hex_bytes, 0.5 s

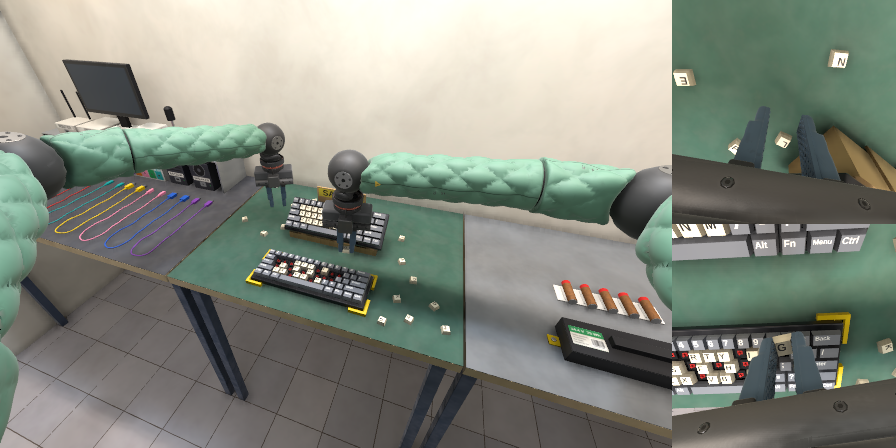R 27 487 554, 0 100 0, 99 0 -15, 16. L -186 512 799, 0 100 -1, 99 0 13, 28. Camera 575, 0 60 80, 100 0 0

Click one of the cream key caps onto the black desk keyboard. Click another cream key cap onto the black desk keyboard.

6223759507F98129DCFFFA769EF8A88047FB654BED
